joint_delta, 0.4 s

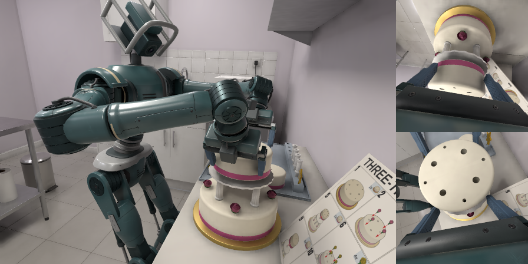R joints 86 58 -74 84 -64 85 -62, 511 -259 200, 2 55 -83, 100 -3 1, 110. L joints 89 7 -79 69 103 -70 147, 515 -120 198, -1 -57 -82, 100 -4 1, 110. Torso joints 428. Base. Camera 602 -751 438, -35 89 -30, 92 38 4

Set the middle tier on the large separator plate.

R483503497510497476500500 L483499499506494512490499 B500500500
